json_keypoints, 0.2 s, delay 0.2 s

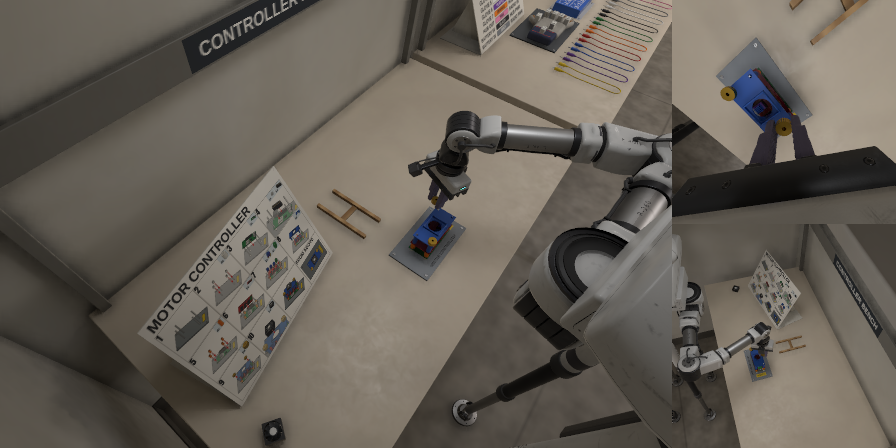R 573 -175 141, 0 0 -100, 97 -23 0, 21. Base. Camera 291 412 900, 42 -38 -83, -64 -77 2
{"arm": {"points": [572.4, -174.3, 260.8, 553.2, -170.0, 140.7, 592.7, -179.1, 140.9]}, "base": [0.0, 0.0, 0.000]}

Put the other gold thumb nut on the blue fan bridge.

{"arm": {"points": [571.6, -199.5, 231.6, 562.3, -199.6, 111.6, 582.3, -201.1, 111.7]}, "base": [0.1, 0.1, 0.000]}
